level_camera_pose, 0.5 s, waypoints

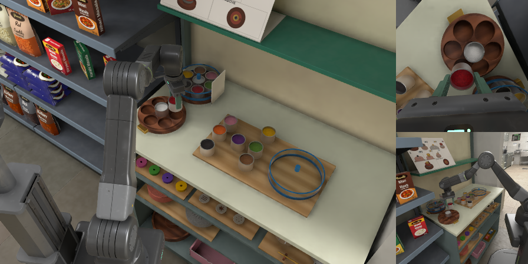R -95 1094 1117, 0 100 0, -39 0 92, 56. Base. Camera 1200, 0 75 66, 100 0 0
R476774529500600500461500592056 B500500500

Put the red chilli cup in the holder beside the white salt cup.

R476779530500600500461500592050
